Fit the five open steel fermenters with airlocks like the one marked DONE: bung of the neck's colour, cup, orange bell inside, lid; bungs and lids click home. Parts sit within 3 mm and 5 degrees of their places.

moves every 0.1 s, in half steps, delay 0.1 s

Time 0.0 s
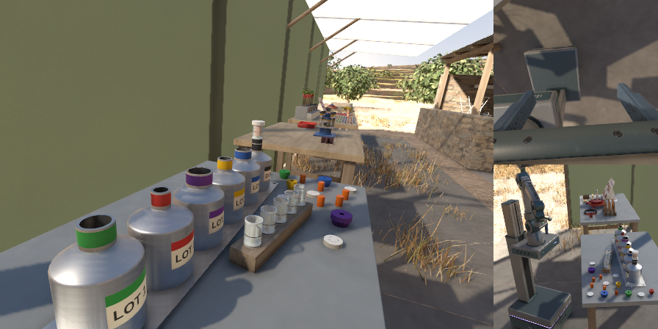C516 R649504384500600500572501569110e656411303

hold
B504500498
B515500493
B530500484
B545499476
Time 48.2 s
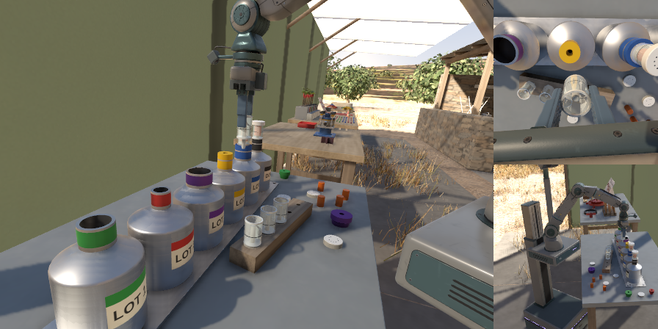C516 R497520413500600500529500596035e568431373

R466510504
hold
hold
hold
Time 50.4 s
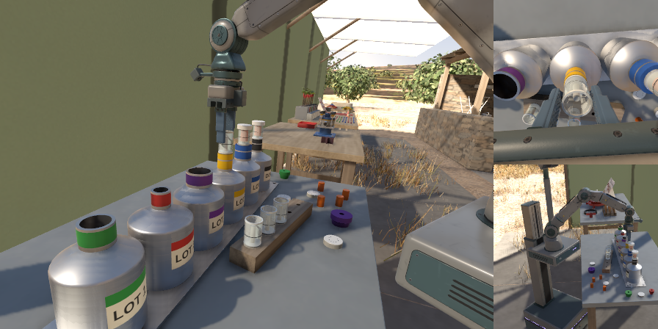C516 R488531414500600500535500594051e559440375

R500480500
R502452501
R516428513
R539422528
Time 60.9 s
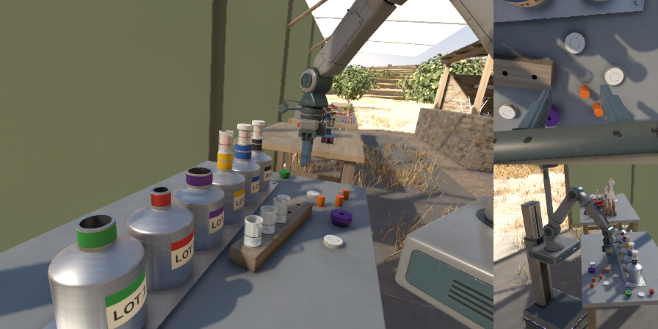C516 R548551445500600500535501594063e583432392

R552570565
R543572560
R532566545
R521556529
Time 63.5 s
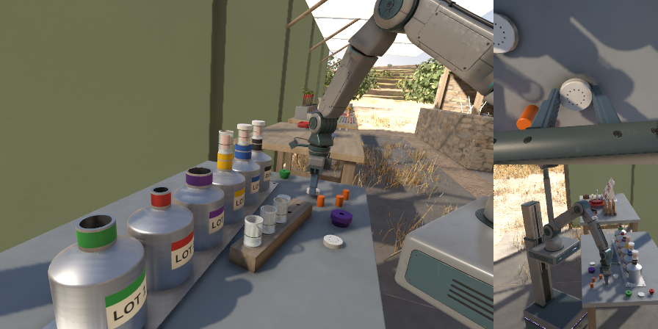C516 R561578461500600500535500594042e582449413

R438416461
R434418455
R432422454
R428424453
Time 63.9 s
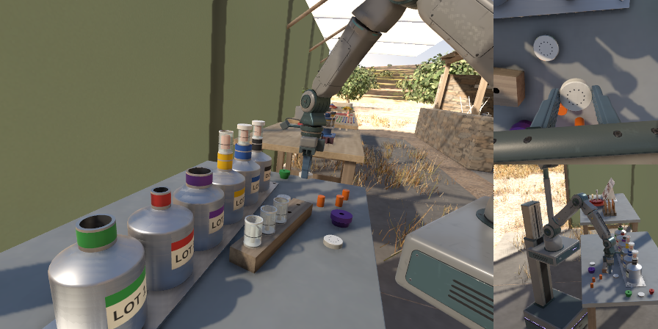C516 R549562454500600500535500594042e580439402

R426428452
R424428451e482476446
R424430451
R423432449
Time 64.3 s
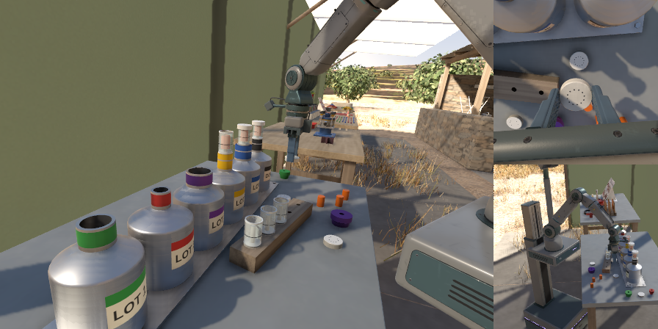C516 R535547445500600500535500594042e577433390

R425434450
R423436449
R421436450
R420438447
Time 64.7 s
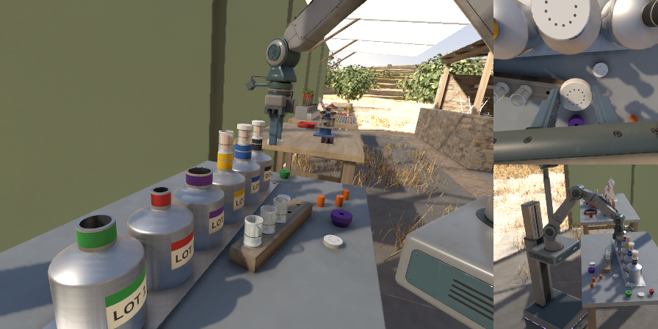C516 R519533434500600500535500594042e574431382

R420442447
R418446447
R416452446
R418460445
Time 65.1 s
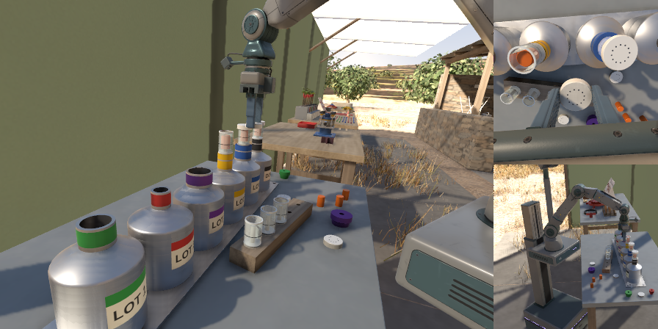C516 R503521424500600500535500594042e570431377

R432484454
R450504468
R476512484
R491504495
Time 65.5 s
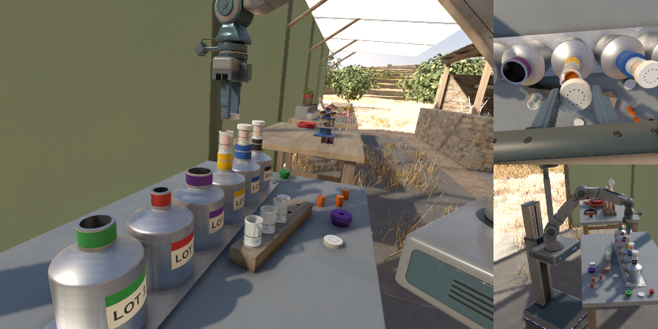C516 R489517415500600500535500594042e563435374

hold
hold
hold
R502512501
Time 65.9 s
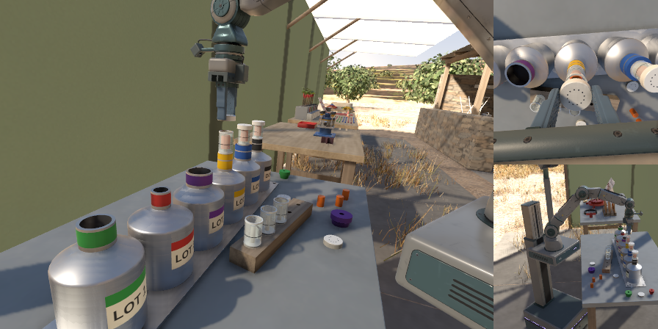C516 R488518414500600500535500594042e563436374

R502524501
R500532500
R500530500
R500526500
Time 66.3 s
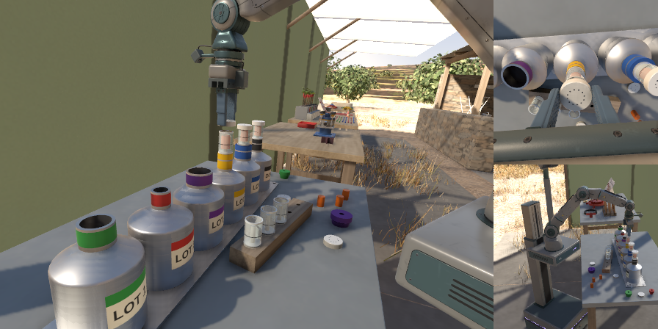C516 R488522414500600500535500594042e562437374

R500522500
R500516500
R500514500
R500516500
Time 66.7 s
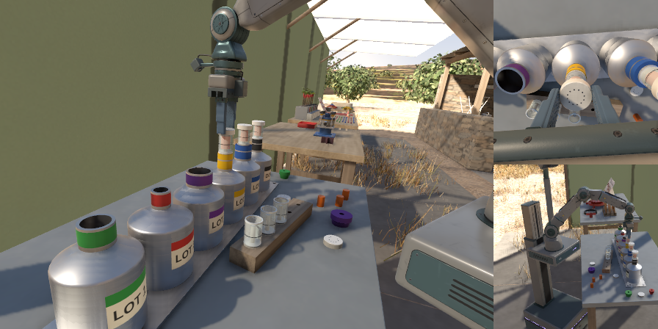C516 R488526414500600500535500594042e561438375

R500524500
R500530500
R500534500
R500534500
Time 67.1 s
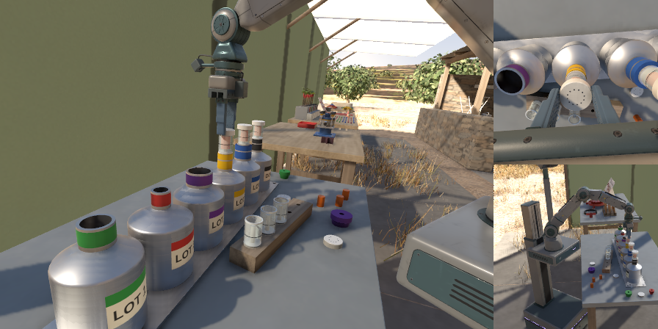C516 R488526414499600500535500594042e561438375

hold
hold
R500518500
R502506501499500497516
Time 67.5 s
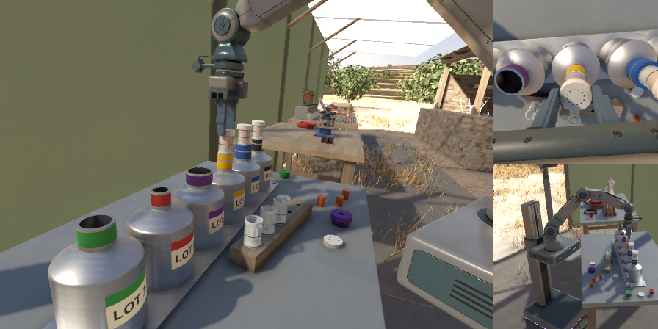C516 R488526414499600500535500594042e561438375

R502504501
hold
R501498498
R501492498
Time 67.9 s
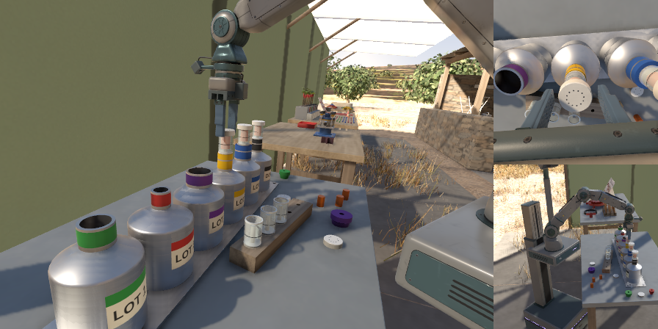C516 R488527414500600500535500594058e561438375

R503472499
R511452500
R544454502
R579476501
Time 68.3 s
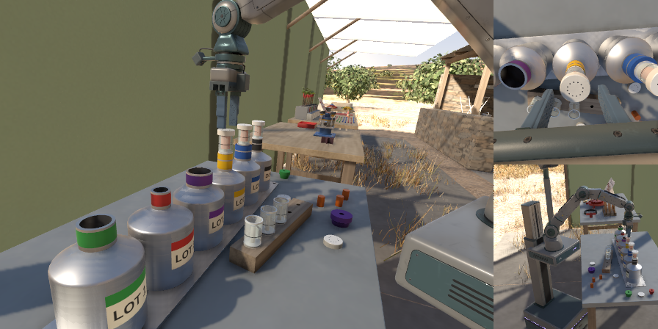C516 R489521414500600500535500594058e562436374

R603508501
R605532500
R603548501e549468485
R601554500
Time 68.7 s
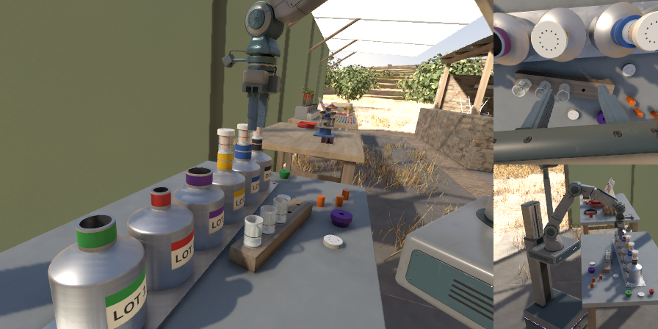C516 R509523414500600500535500594058e575427372

R599558500
R596560501501500498518
R594562502
R594564502
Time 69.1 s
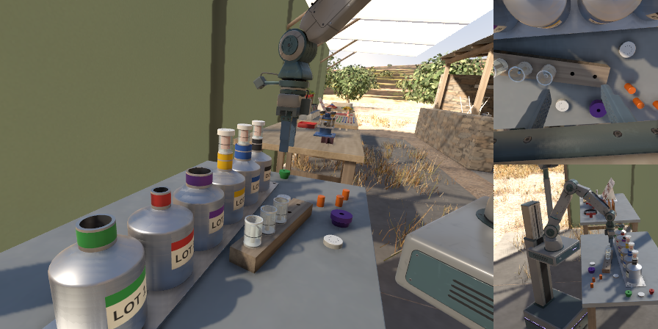C516 R529535414500600500535500594076e582422370

R592566501
R592568501
R590568501500500500500
R588570500
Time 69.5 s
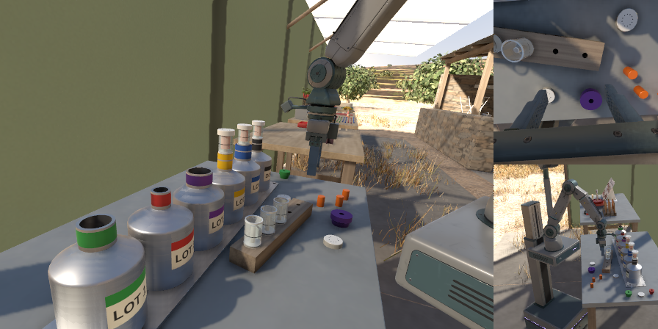C516 R548549414500600500535500594076e586422373

R585574501
R579574501
R564566501
R543552500
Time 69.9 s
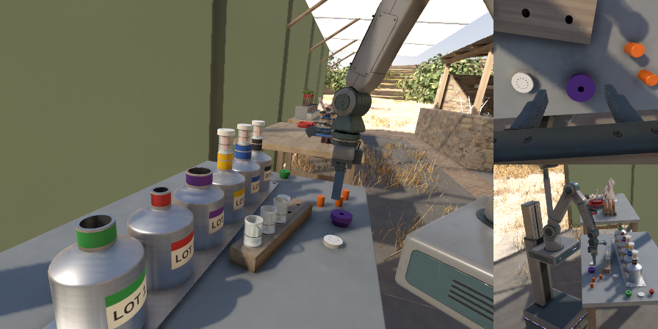C516 R564563414500600500535500594076e586424382

R523532500
hold
hold
hold
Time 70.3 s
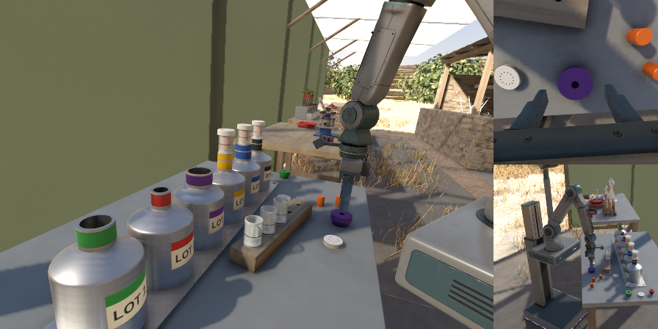C516 R569569414500600500535500594076e586428388

hold
R500522500
R501544498
R501554498
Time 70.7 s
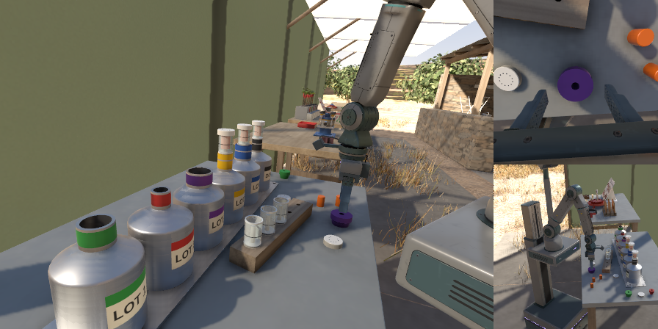C516 R569571414500600500535500594076e585428389

R500544500
R500526500
hold
hold
